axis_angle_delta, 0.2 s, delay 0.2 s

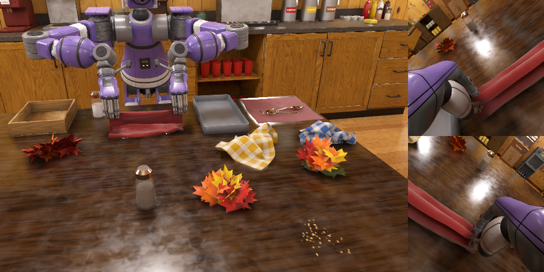R 552 -115 817, 0 0 -100, 100 6 0, 0, tips 16 41 123, 21 55 124, 4 56 124, -12 52 122. L 545 111 817, 0 0 -100, -100 5 0, 0, tips 15 -43 122, 20 -56 125, 3 -57 124, -13 -53 122. Base. Camera 1669 21 1258, -89 15 -44, 17 99 0

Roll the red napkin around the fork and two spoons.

right position: 2.6 -0.1 0.2; rotation: -0.32 -0.75 -0.58 0.1; thumb: 0.2 1.6 -0.6; index: -0.1 -1.0 -0.4; middle: 0.0 -0.4 -0.2; ring: 0.0 0.1 0.0
left position: 2.7 0.2 0.1; rotation: -0.03 -0.97 0.23 0.1; thumb: 0.2 -1.5 -0.6; index: 0.0 1.0 -0.3; middle: 0.0 0.4 -0.2; ring: 0.0 -0.1 0.0
base: 0.0 0.0 0.0
